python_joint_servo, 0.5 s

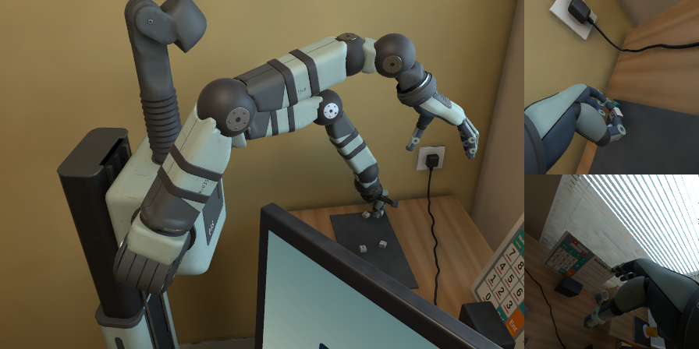R joints 156 -15 33 59 39 -54 -4, 562 15 565, 0 0 -100, 100 0 0, 81, tips 13 -10 103, 18 89 104, 3 90 105, -11 90 102. L joints 99 28 8 77 35 10 37, 506 483 38, 3 0 -100, -34 -94 -1, 6, tips 14 -25 90, 15 -51 91, 6 -37 55, -8 -34 50. Torso joints 736. Base. Camera 402 -822 1065, -16 81 -56, 99 16 -6
right.servo_j([2.714, -0.259, 0.569, 1.035, 0.681, -0.940, -0.078])
right.gripper.move(0.081)
right.move_thumb(0.013, -0.010, 0.103)
right.move_index(0.018, 0.089, 0.104)
right.move_middle(0.003, 0.090, 0.105)
right.move_ring(-0.011, 0.090, 0.102)
left.servo_j([1.727, 0.493, 0.142, 1.344, 0.608, 0.182, 0.648])
left.gripper.move(0.006)
left.move_thumb(0.014, -0.025, 0.090)
left.move_index(0.015, -0.051, 0.091)
left.move_middle(0.006, -0.037, 0.055)
left.move_ring(-0.008, -0.034, 0.050)
torso.move(0.736)
base.move(0.000, 0.000, 0.000)

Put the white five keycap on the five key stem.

right.servo_j([2.714, -0.261, 0.569, 1.033, 0.681, -0.941, -0.078])
left.servo_j([1.718, 0.465, 0.394, 1.463, 1.107, -0.106, 1.368])
left.gripper.move(0.000)
left.move_thumb(0.015, -0.032, 0.087)
left.move_index(0.016, -0.046, 0.089)
left.move_middle(0.006, -0.037, 0.054)
left.move_ring(-0.008, -0.036, 0.048)
